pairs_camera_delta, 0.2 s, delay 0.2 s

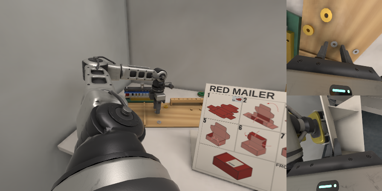R 225 271 -11, -54 62 57, 83 31 45, 3. L 79 81 630, 0 88 48, 20 47 -86, 40. Base. Head 74 29. Camera 406, 0 -88 -48

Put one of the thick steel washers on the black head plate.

R: position x=+0 y=-1 z=-1 rotation rx=-0.1 ry=-0.2 rz=+0.3 grip=-3 | L: position x=+0 y=+10 z=+6 | base forward=+0 left=+0 turn_left=+0.0
